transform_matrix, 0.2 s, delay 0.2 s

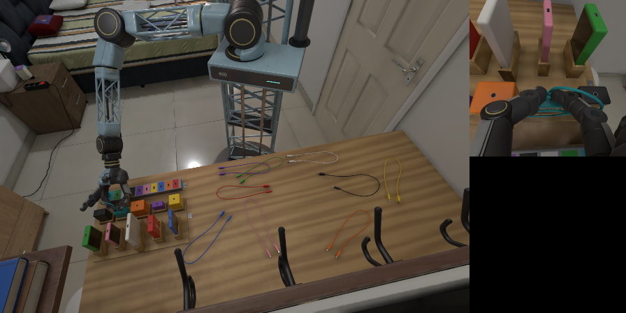R 694 -404 100, 71 28 -65, 42 -91 7, 0, tips 0 -12 174, 30 127 155, 0 11 177, -30 126 156. Camera 904 252 1016, -54 -21 -81, -31 95 -4
matrix: 0.572 0.418 0.706 0.694 0.320 -0.906 0.278 -0.404 0.756 0.067 -0.651 0.100; gripper: 0.000; thumb: 0.000 -0.012 0.174; index: 0.030 0.127 0.155; middle: 0.000 0.011 0.177; ring: -0.030 0.126 0.156

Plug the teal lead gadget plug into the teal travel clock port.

matrix: 0.578 0.417 0.702 0.694 0.319 -0.907 0.276 -0.404 0.751 0.064 -0.657 0.086; thumb: 0.000 0.018 0.157; index: 0.030 0.126 0.155; middle: 0.000 -0.033 0.147; ring: -0.030 0.128 0.154
